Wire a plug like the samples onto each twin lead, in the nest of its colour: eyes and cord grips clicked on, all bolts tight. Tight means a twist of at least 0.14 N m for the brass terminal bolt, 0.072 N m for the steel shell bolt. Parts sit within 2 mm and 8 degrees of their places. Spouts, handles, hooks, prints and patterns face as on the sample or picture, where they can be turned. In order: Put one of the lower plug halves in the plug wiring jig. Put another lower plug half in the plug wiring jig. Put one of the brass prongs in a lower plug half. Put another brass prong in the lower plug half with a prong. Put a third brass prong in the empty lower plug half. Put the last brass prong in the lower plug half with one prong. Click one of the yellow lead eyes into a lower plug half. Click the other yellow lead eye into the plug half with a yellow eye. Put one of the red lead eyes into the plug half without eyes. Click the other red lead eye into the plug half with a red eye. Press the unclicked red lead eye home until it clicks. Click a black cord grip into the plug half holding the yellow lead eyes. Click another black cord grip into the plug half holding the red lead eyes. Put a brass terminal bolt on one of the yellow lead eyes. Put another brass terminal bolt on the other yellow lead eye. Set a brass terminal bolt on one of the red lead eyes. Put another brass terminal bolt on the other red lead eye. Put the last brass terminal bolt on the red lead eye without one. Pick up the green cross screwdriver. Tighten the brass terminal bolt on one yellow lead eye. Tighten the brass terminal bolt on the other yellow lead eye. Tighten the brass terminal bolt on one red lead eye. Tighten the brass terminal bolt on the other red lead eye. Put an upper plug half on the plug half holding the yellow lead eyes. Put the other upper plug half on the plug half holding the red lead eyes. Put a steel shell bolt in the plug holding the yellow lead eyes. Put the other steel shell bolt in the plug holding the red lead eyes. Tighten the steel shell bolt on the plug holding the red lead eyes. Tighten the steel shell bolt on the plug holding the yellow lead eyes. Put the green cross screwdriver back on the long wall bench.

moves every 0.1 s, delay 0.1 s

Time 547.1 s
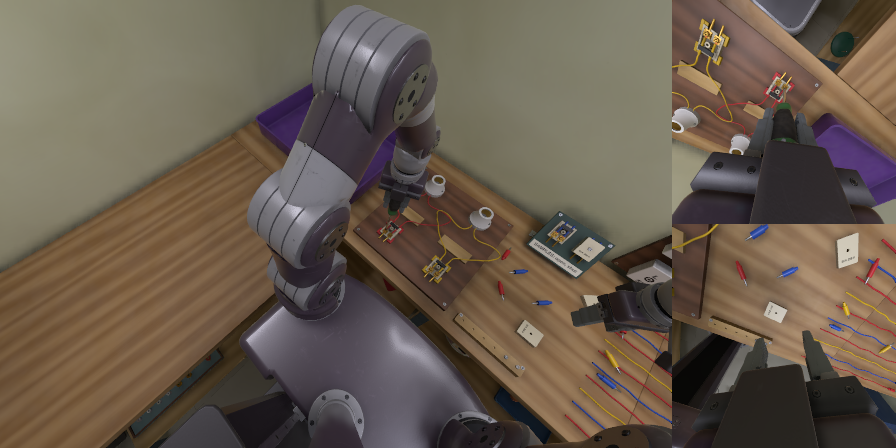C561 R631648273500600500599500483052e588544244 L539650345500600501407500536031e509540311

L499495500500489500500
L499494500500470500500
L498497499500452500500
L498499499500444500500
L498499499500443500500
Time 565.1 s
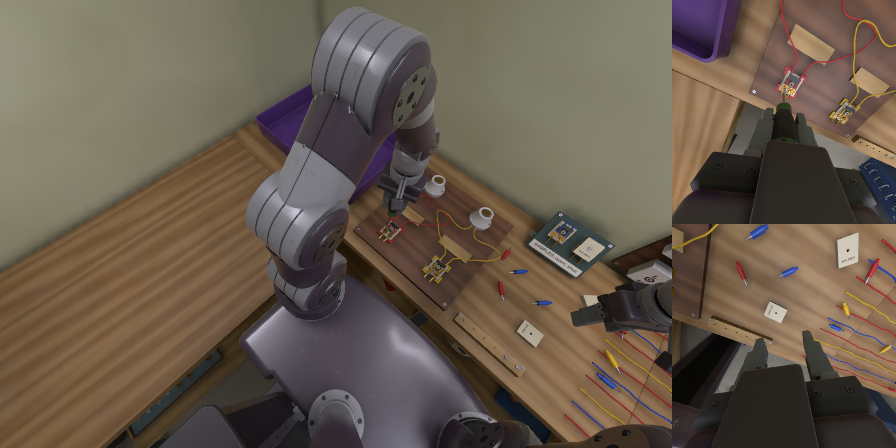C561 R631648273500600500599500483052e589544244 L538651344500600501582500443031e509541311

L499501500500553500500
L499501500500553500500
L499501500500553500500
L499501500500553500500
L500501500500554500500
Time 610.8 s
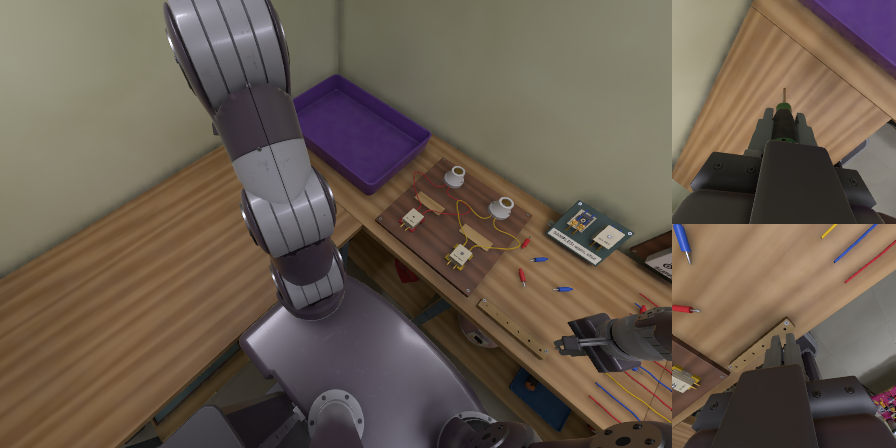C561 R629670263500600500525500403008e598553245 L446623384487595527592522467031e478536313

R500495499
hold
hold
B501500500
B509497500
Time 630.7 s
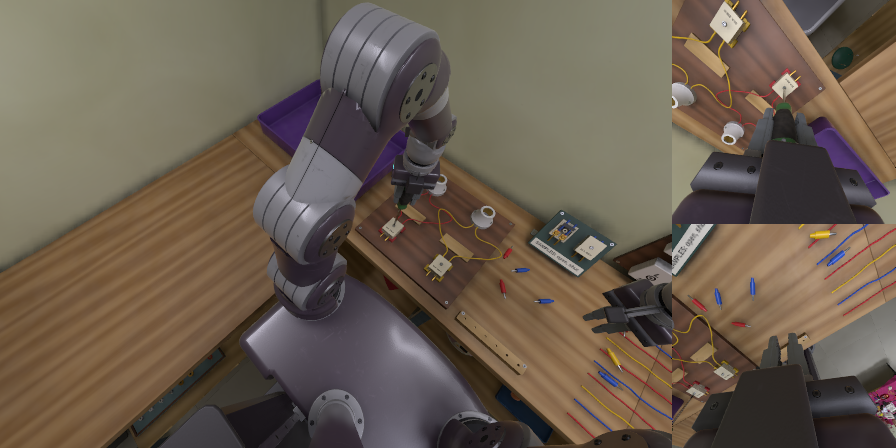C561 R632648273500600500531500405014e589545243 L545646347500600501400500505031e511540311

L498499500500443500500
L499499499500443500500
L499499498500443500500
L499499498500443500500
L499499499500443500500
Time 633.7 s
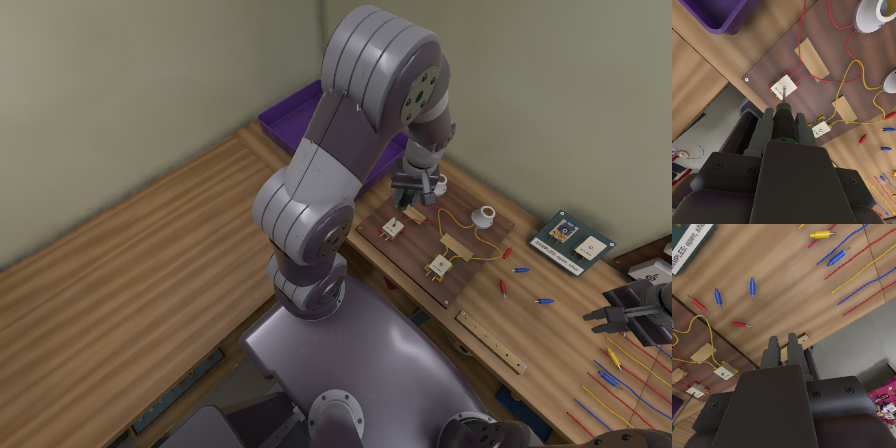C561 R632648273500600500531500405014e589545244 L545647346500600501597500478031e511540311

L498501500500560500500
L498501500500559500500
L499501500500559500500
L499501500500559500500
L499501500500559500500
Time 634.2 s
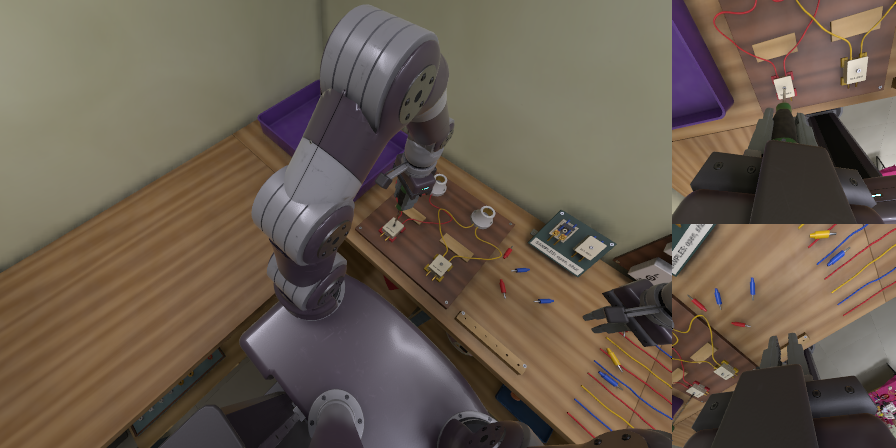C561 R632648273500600500531500405014e589545244 L544647347500600501523501403031e511540311

L499501500500560500500
L499501500500559500500
L500501500500559500500
L500501500500559500500
L500501500500559500500
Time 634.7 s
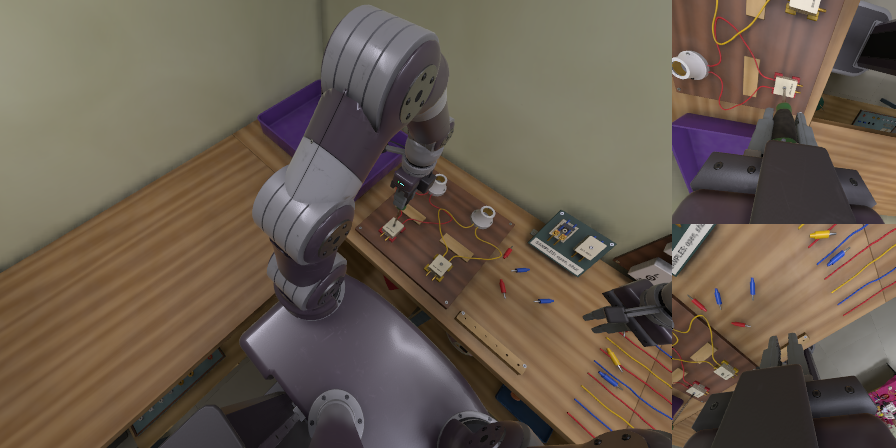C561 R632648273500600500531500405014e589545244 L544647347500600501423501437031e511541312

L500501499500559500500
L500501499500559500500
L500501499500555500500
L499501499500534500500
L499501499500513500500
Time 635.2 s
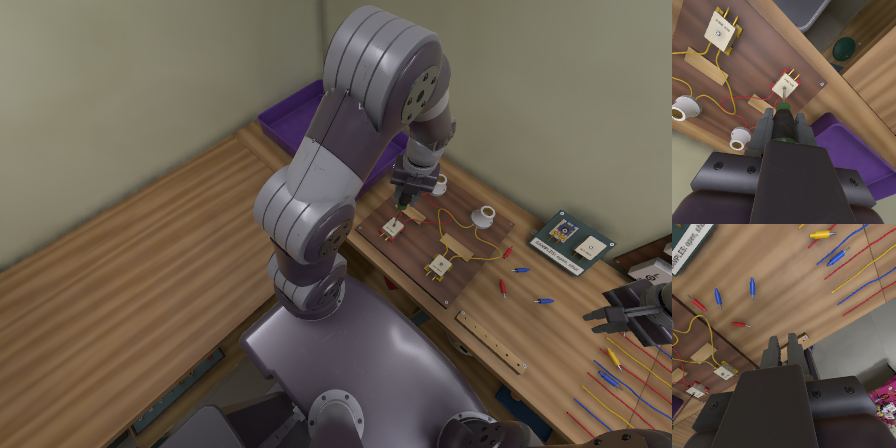C561 R632648273500600500531500405014e589545244 L545647348500600501406500534031e512541312

hold
hold
L498498499500496500500
L498495499500489499500
L498495499500471499500
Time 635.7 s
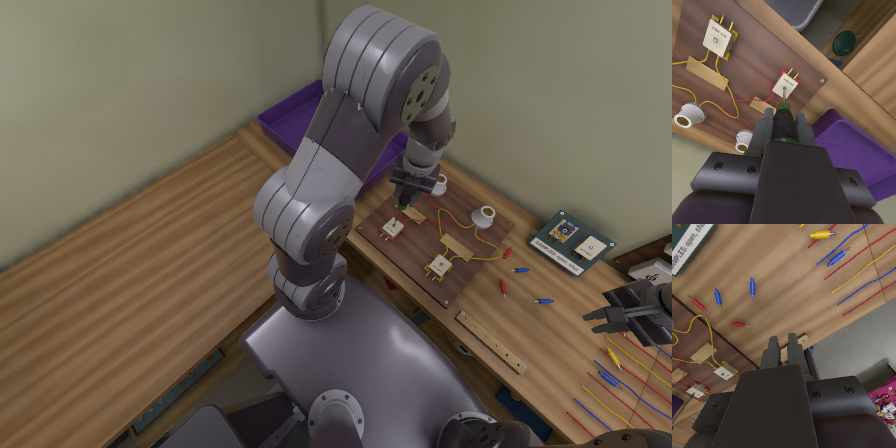C561 R632648273500600500531500405014e589545244 L545647347500600501406500534031e511541312

L498497499500452500500
L498498499499444500500
L499499499499443500500
L499499499500444501500
L499499499500444501500
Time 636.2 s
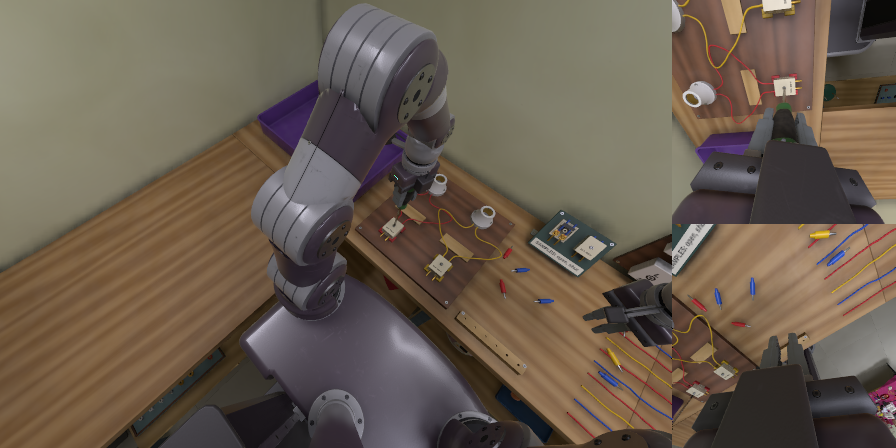C561 R632648273500600500531500405014e589545243 L544646347500600500417500444031e511540311

L499499499500443500500
L498499498500442500500
L499499498500443500500
L500499499500443500500
L500500499500443500500
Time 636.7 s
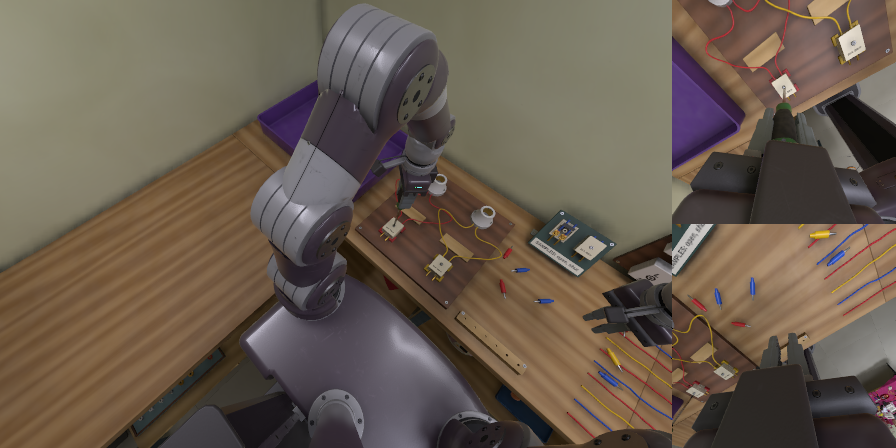C561 R632648273500600500531500405014e589545243 L544646347500600500512500401031e510540311

L500500498500444500500
L500499498500443500500
L500498499501443500500
L500499499501442500500
L500500499500443500500
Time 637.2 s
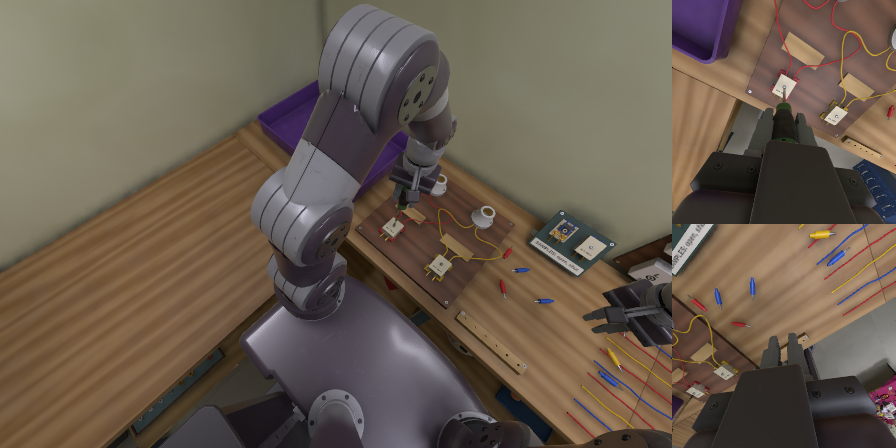C561 R632648273500600500531500405014e589545243 L544646346500600501593500464031e511540311

L500499500500443499500
L500499500500442499500
L500499499500442500500
L500499500500443500500
L500499500500443500500
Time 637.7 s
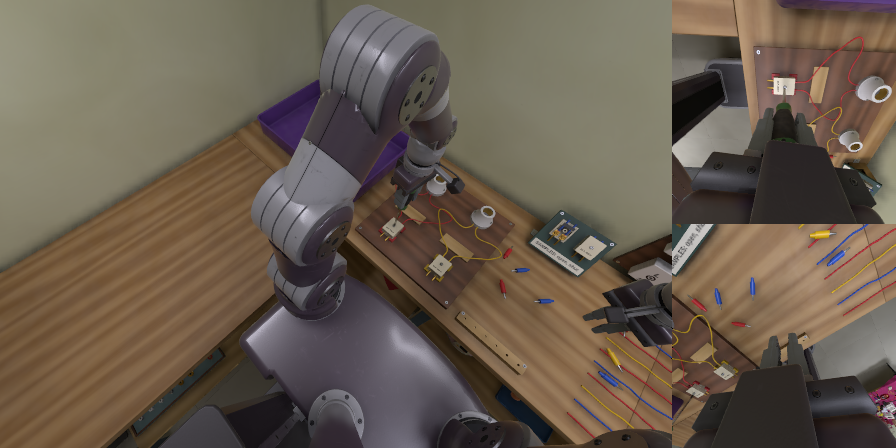C561 R632648273500600500531500405014e589545243 L545646346500600500574500567031e511540311

L500500500500447500500
L499502500501467500500
L499505500501493500500
L499503499500523500500
L499502498500547500500
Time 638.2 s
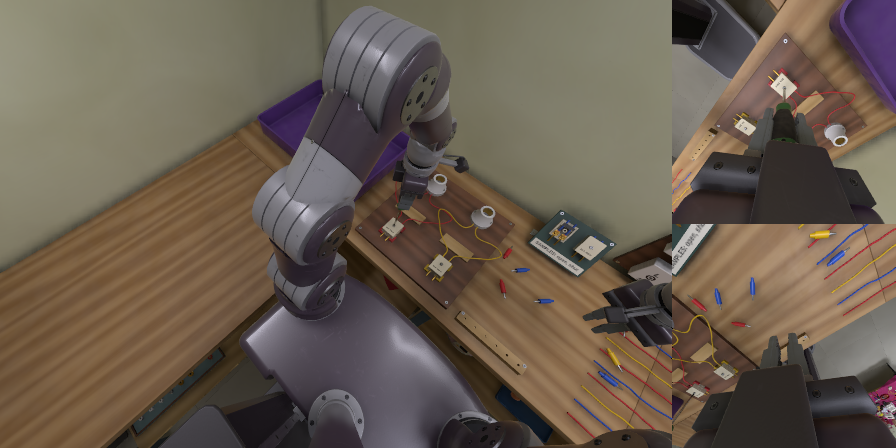C561 R632648273500600500531500405014e589545244 L545647347500600501528499596031e512541312

L499501499500557500500
L499501499499559500500
L498501499499558500500
L498501499500558500500
L498501499500559500500
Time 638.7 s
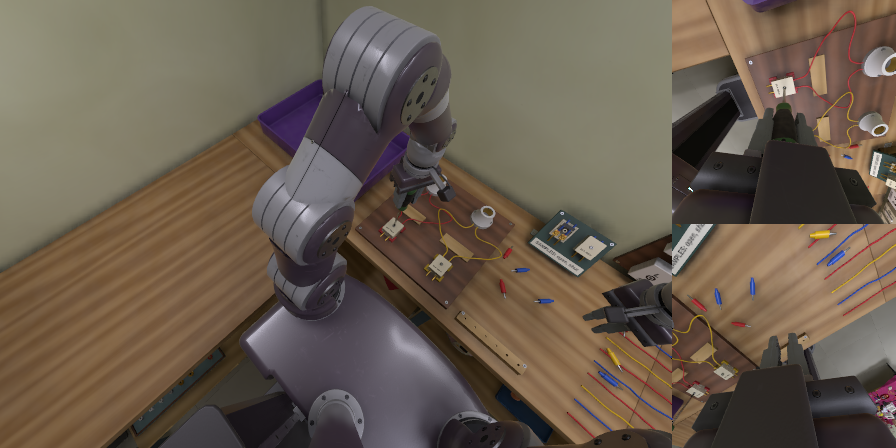C561 R632648273500600500531500405014e589545244 L545647347500600501598500522031e512541311

L498501499500560500500
L498501500500560500500
L498501500500559500500
L498501500500559500500
L499501500500560500500
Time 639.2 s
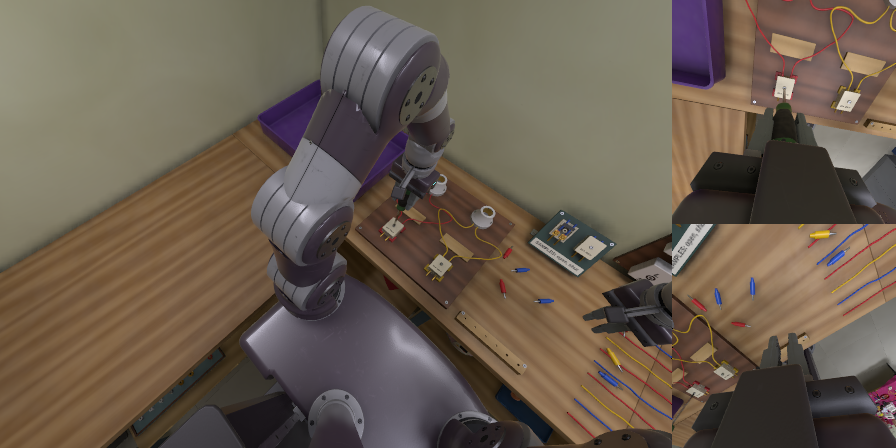C561 R632648273500600500531500405014e589545244 L544647347500600501563501422031e511541311

L499501500500559500500
L499501500500559500500
L499501500500559500500
L499501500500559500500
L500501500500559500500
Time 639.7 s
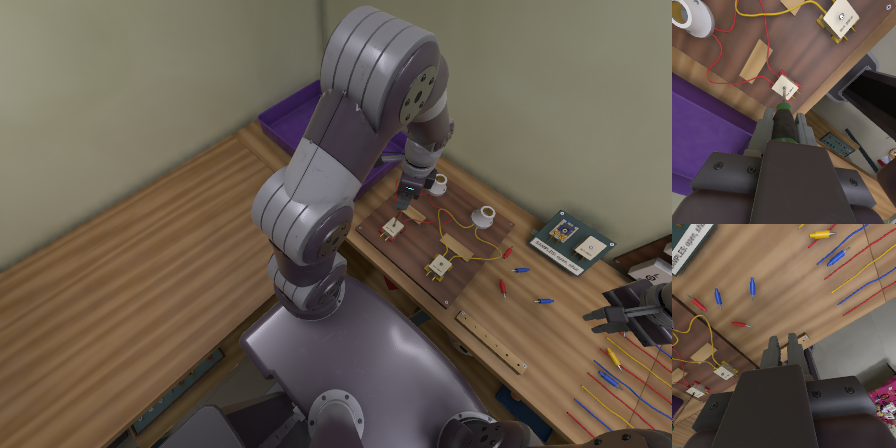C561 R632648273500600500531500405014e589545244 L544647347500600501457501409031e511541311

L500501500500559500500
L500501500500559500500
L500501500499559500500
L500501499500559500500
L500501499500555500500
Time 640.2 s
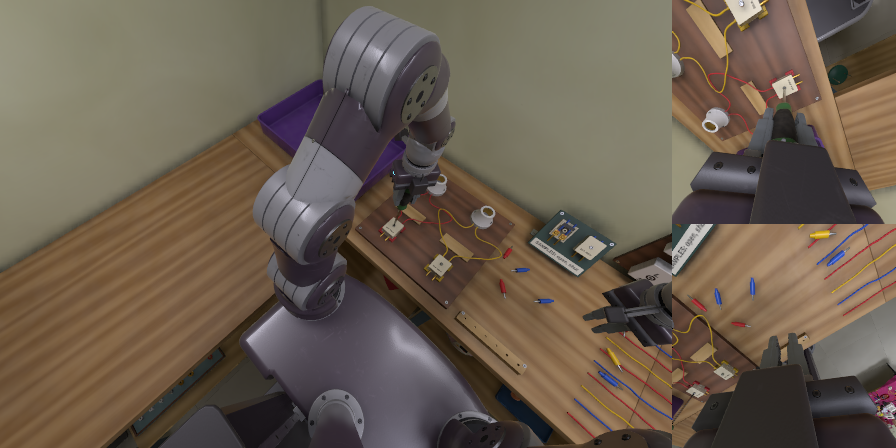C561 R632648273500600500531500405014e589545244 L545647348500600501400500498031e512541312

L499501499500535500500
hold
hold
hold
L499498499500496500500
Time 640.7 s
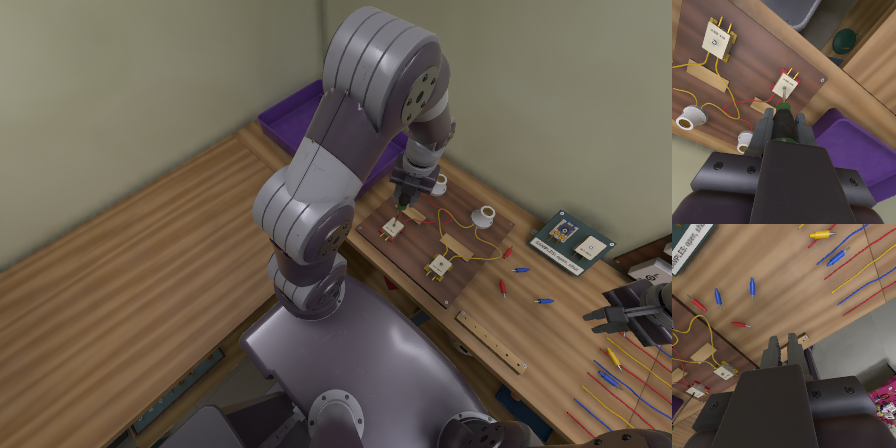C561 R632648273500600500531500405014e589545244 L545647347500600501408500539031e512541312

L499495500500489500500
L498494500500471500500
L498496499500452500500
L498499499500444500500
L499500499500443500500
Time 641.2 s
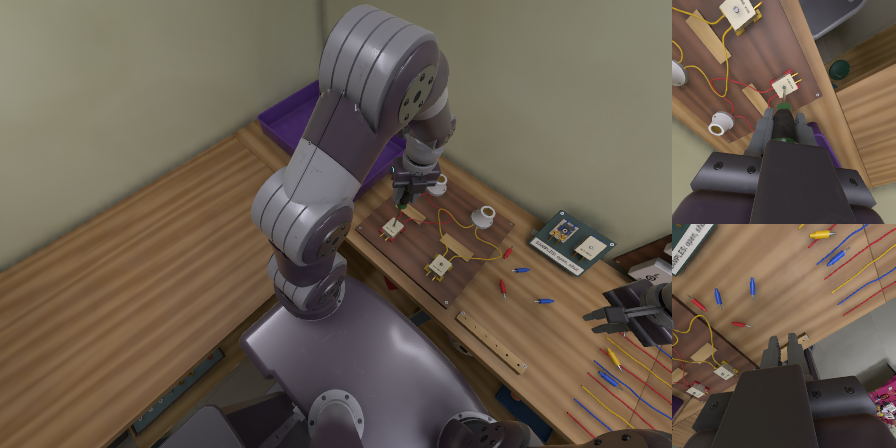C561 R632648273500600500531500405014e589545244 L544646347500600501401500485031e511540311

L499499499500443500500
L498499499500443500500
L498499498500443500500
L499499498500443500500
L500499498500443500500
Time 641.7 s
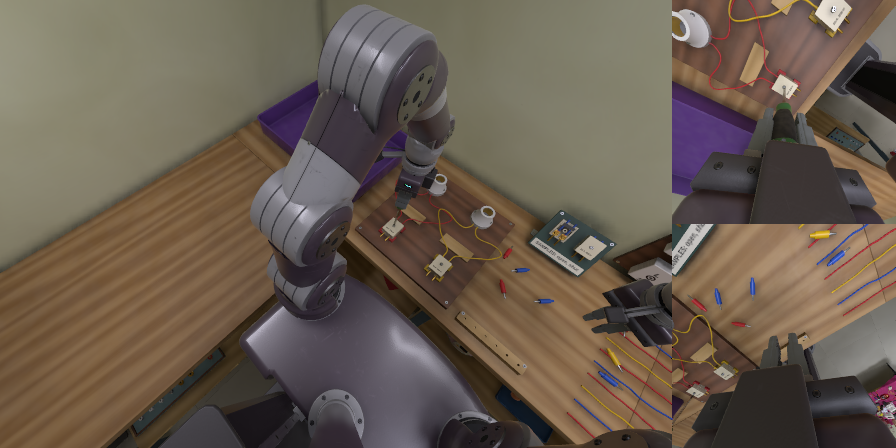C561 R632648273500600500531500405014e589545243 L544646347500600500468500405031e511540311

L500499498500443500500
L499499499500443500500
L499499499500443500500
L500499498500443500500
L501499498500443500500
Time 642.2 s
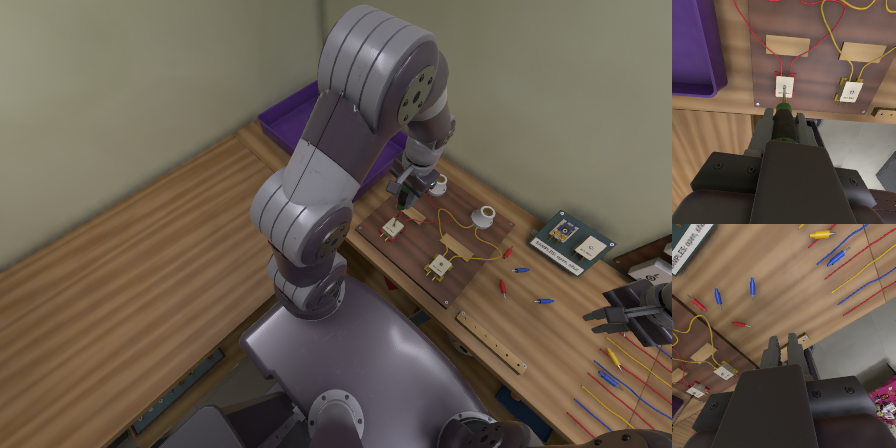C561 R632648273500600500531500405014e589545243 L544646346500600500570500428031e510540311

L501499499500443500500
L500499500501442500500
L500500500501442500500
L500499499500443499500
L500499500500444499500
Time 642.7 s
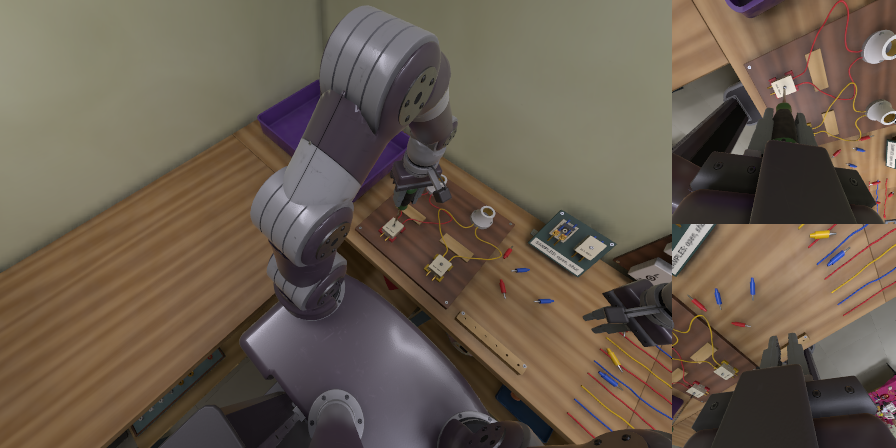C561 R632648273500600500531500405014e589545243 L545646346500600500595500530031e511540311

L500499500500443500500
L500499500500443500500
L500500500501447500500
L499502500501466500500
L499505500500493500500
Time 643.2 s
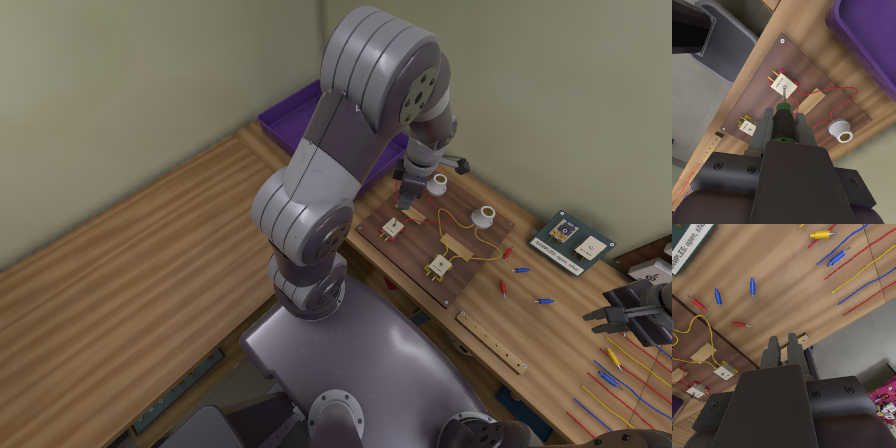C561 R632648273500600500531500405014e589545243 L545646347500600501525499597031e511541311

L499504499500523500500
L499502498500546500500
L499501498500557500500
L498501499500559500500
L498501499499559500500
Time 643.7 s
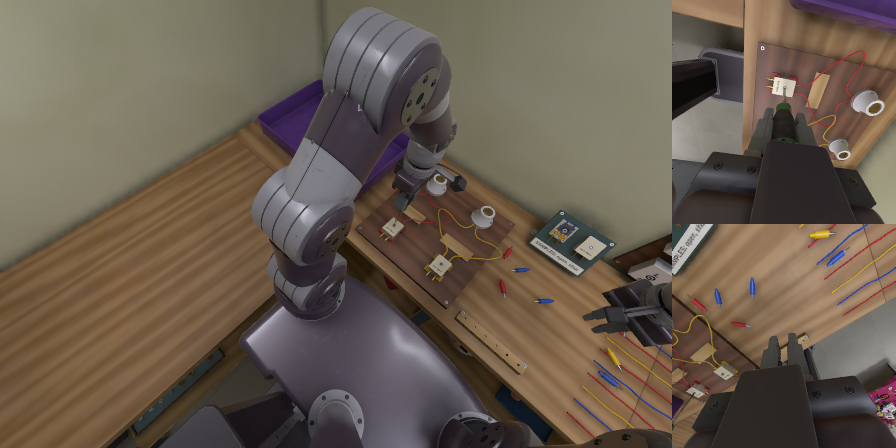C561 R632648273500600500531500405014e589545244 L545647347500600501579499562031e512541311

L498501499500559500500
L498501499500559500500
L498501499500559500500
L498501500500560500500
L498501500500559500500
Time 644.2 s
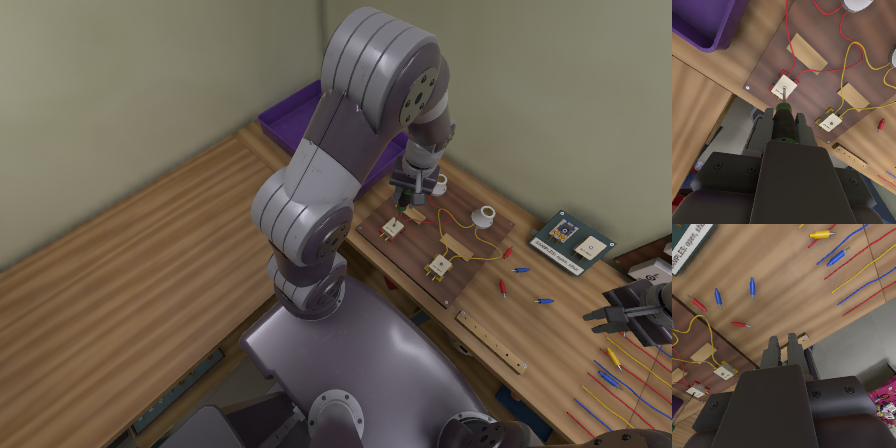C561 R632648273500600500531500405014e589545244 L544647346500600501590500456031e511541311

L499501500500558500500
L499501500500560500500
L499501500500560500500
L499501500500559500500
L499501500500559500500
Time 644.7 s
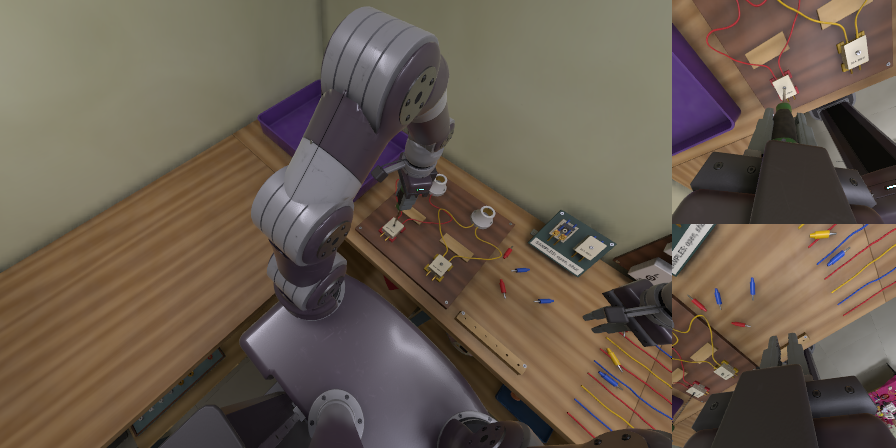C561 R632648273500600500531500405014e589545244 L544647347500600501500501400031e511541311

L499501500500559500500
L499501500500559500500
L499501500500559500500
L500501500500559500500
L500501499500560500500
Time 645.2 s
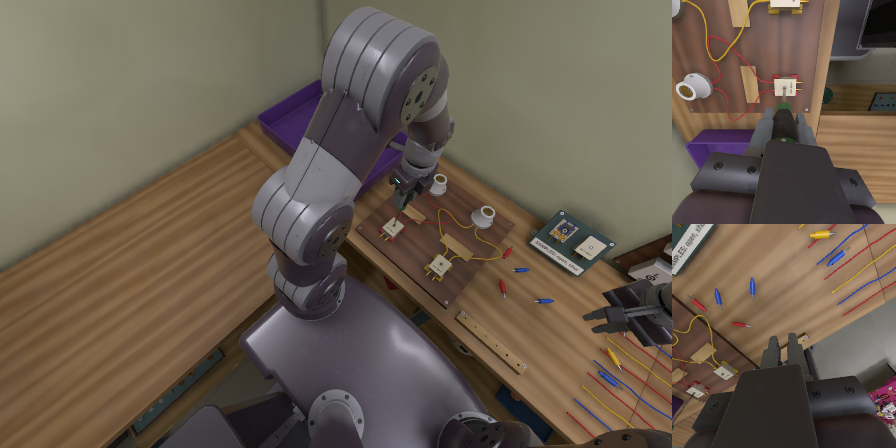C561 R632648273500600500531500405014e589545244 L544647347500600501411500455031e511541312

L500501499500559500500
L500501499500555500500
L499501499499535500500
hold
hold
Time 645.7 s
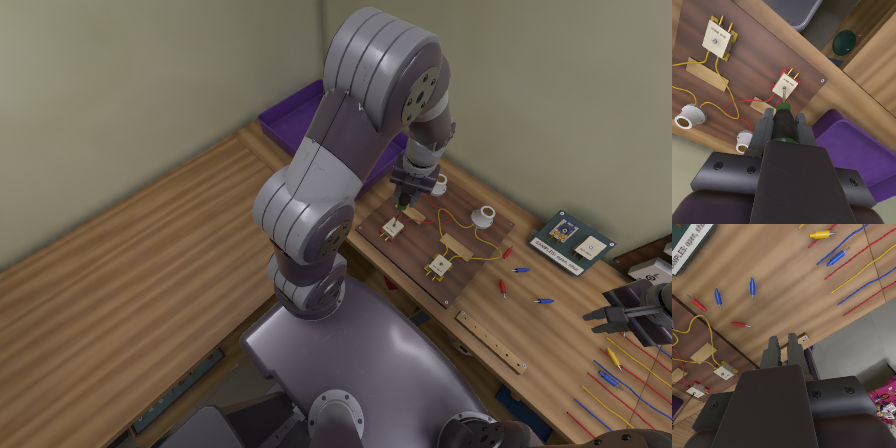C561 R632648273500600500531500405014e589545244 L545648348500600501408500538031e512541312

L499501499500501500500
L499501499500500500500
L499498499500496500500
L498495499500489500500
L498494499500471500500
L498496499500452500500
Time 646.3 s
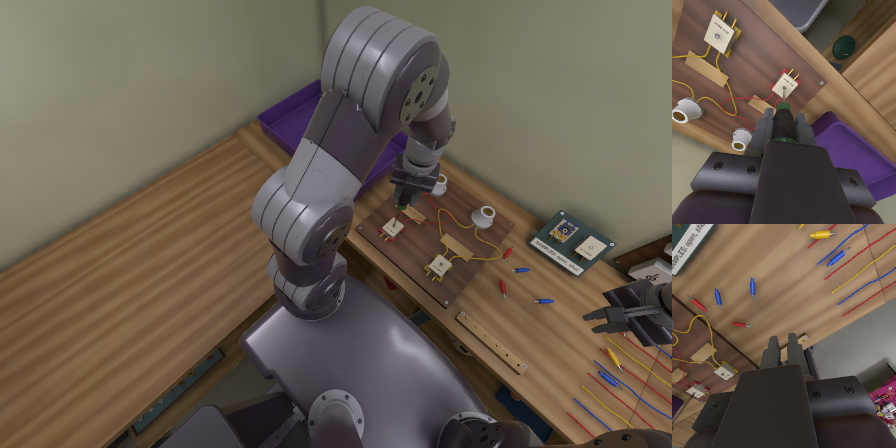C561 R632648273500600500531500405014e589545243 L545646347500600501403500525031e511541311

L498499499500444500500
L499500499500444500500
L499499499500443500500
L499499499500443500500
L498499499500443500500
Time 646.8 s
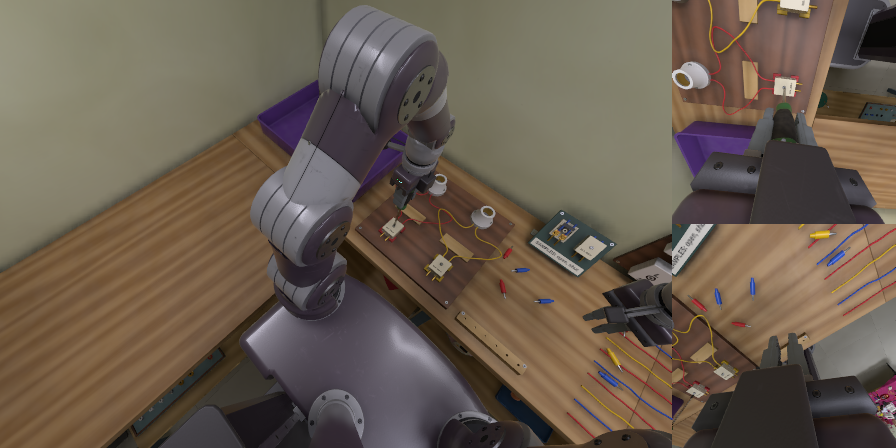C561 R632648273500600500531500405014e589545243 L544646347500600500431500428031e511540311

L498499498500443500500
L499499498500443500500
L500499498500443500500
L500499498500443500500
L500499499500443500500
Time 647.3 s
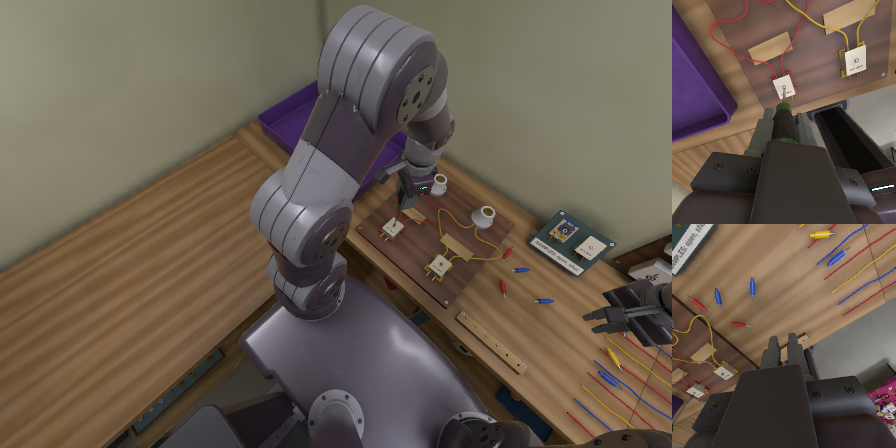C561 R632648273500600500531500405014e589545243 L544646347500600501533500405031e510540311

L500499499500443500500
L500499499500443500500
L500499499500442500500
L500499499500443500500
L501500499500443500500
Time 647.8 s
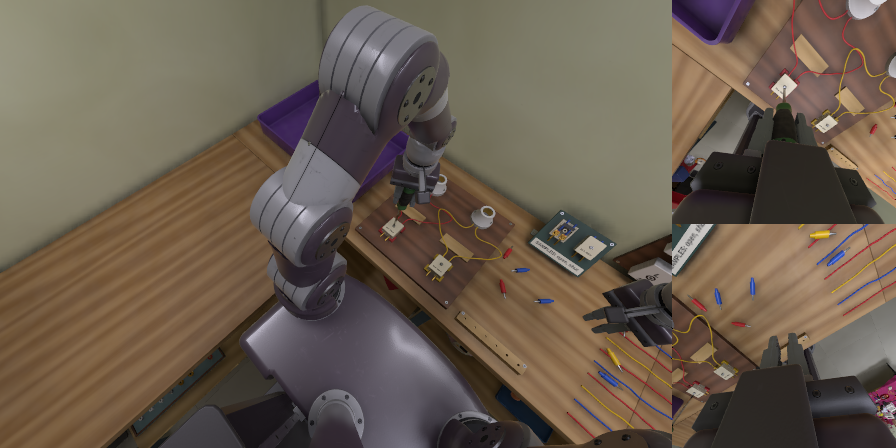C561 R632648273500600500531500405014e589545243 L544646346500600500599500486031e511540311

L501500500501443500500
L500499500501442500500
L500498500500442499500
L500499500500443499500
L499500500501447500500
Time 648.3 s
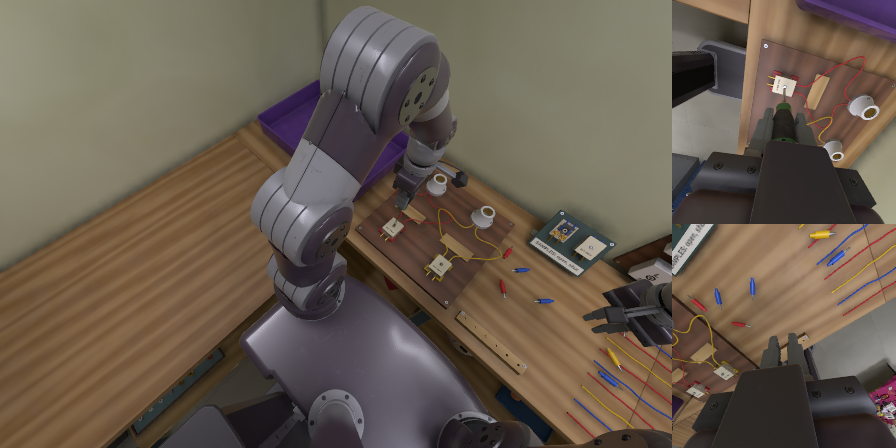C561 R632648273500600500531500405014e589545243 L545646347500600500558500582031e511541311

L499503500501467500500
L499505500500493500500
L499503499500523500500
L499502498500547500500
L499501498500557500500
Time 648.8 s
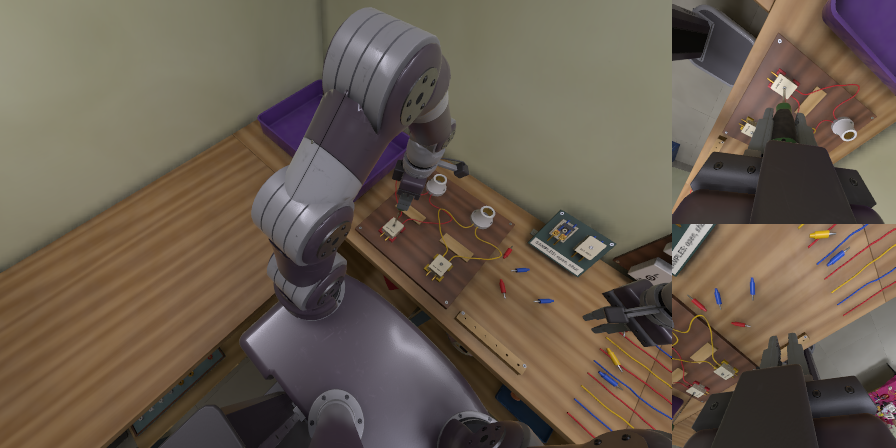C561 R632648273500600500531500405014e589545244 L545648347500600501545499589031e512541312

L498501499500559500500
L498501499499559500500
L498501499500559500500
L498501499500559500500
L498501499500560500500
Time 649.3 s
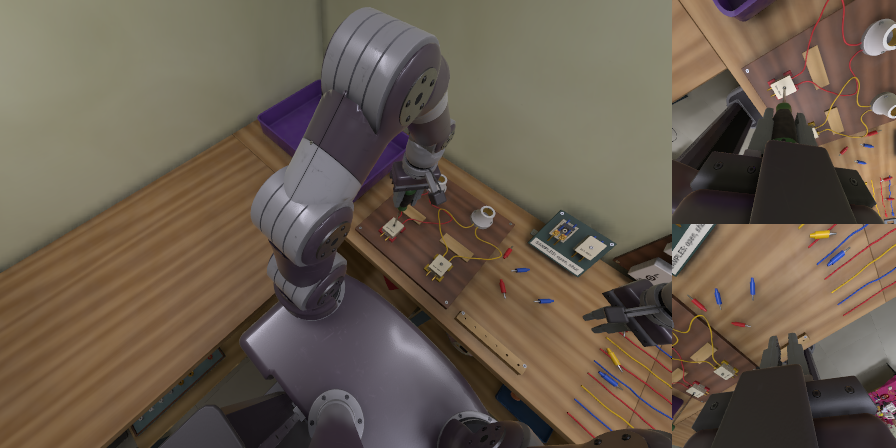C561 R632648273500600500531500405014e589545244 L545648346500600501600500500031e511541311

L498501499500560500500
L498501499500559500500
L498501500500558500500
L498501500500559500500
L499501500500559500500
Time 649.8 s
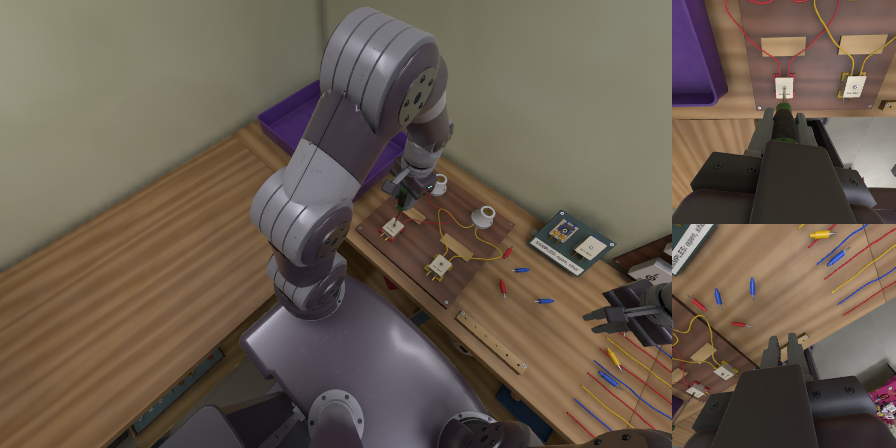C561 R632648273500600500531500405014e589545244 L544648347501600501544500410031e511541311

L499501500500559500500
L499501500500559500500
L499501500500559500500
L499501500500559500500
L500501500500559500500
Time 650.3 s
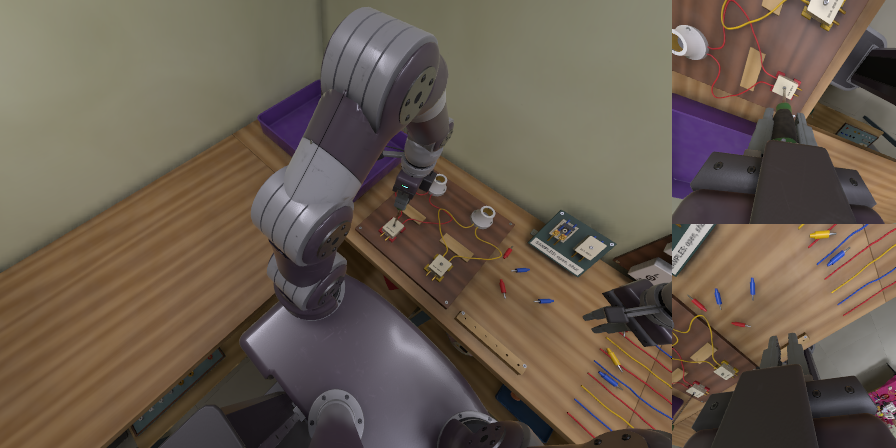C561 R632648273500600500531500405014e589545244 L544648347500600501439501421031e511541312

L500501499500559500500
L500501499500559500500
L500501499500559500500
L499501499500555500500
L499501499500535500500
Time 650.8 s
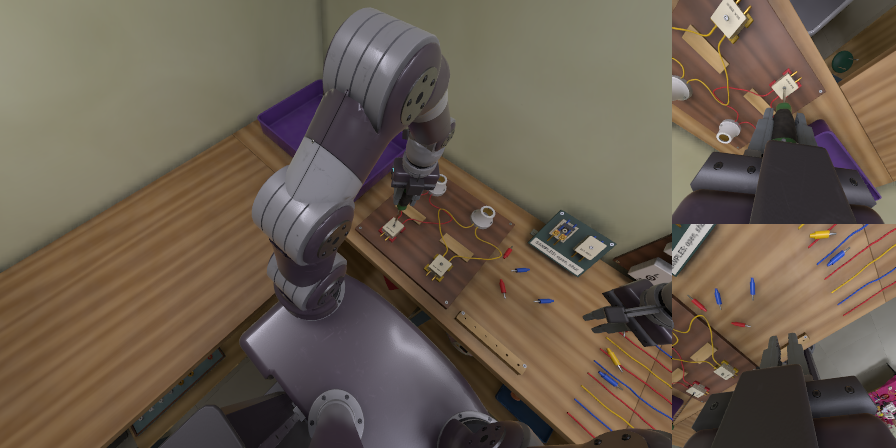C561 R632648273500600500531500405014e589545244 L545648348500600501402500520031e512541312

hold
hold
hold
L499498499500496500500
L498495499500489500500
